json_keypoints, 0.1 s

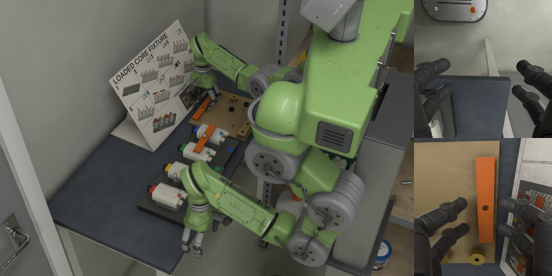R 570 -392 38, -1 1 -100, 100 1 -1, 37, tips 19 -26 146, 18 26 146, -18 26 146, -18 -26 146. L 276 196 103, -1 0 -100, 0 100 0, 80, tips 19 48 146, 18 -48 146, -18 -48 146, -18 48 147. Base. Camera -150 957 1355, 33 -63 -70, -89 -45 -2
{"right": {"points": [570.7, -393.0, 157.7, 541.4, -392.5, 37.9, 598.0, -392.2, 37.4], "thumb": [18.7, -26.2, 146.4], "index": [18.4, 26.3, 146.3], "middle": [-18.4, 26.0, 146.1], "ring": [-18.4, -26.5, 146.0]}, "left": {"points": [276.8, 195.8, 222.8, 275.8, 246.2, 103.0, 276.2, 146.4, 102.6], "thumb": [18.5, 47.9, 146.0], "index": [18.4, -47.9, 146.3], "middle": [-18.4, -47.7, 146.4], "ring": [-18.4, 47.9, 146.6]}, "base": [0.0, 0.0, 0.000]}

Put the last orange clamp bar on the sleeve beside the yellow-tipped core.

{"right": {"points": [570.1, -391.7, 156.1, 541.8, -391.7, 36.1, 598.6, -391.3, 36.1], "thumb": [18.7, -26.1, 146.4], "index": [18.4, 26.4, 146.3], "middle": [-18.4, 26.2, 146.0], "ring": [-18.4, -26.9, 145.9]}, "left": {"points": [276.7, 196.0, 222.8, 275.7, 246.6, 102.9, 276.2, 146.3, 102.6], "thumb": [18.5, 48.2, 146.0], "index": [18.4, -48.7, 146.3], "middle": [-18.4, -48.5, 146.3], "ring": [-18.4, 48.2, 146.6]}, "base": [0.2, 0.0, 0.000]}
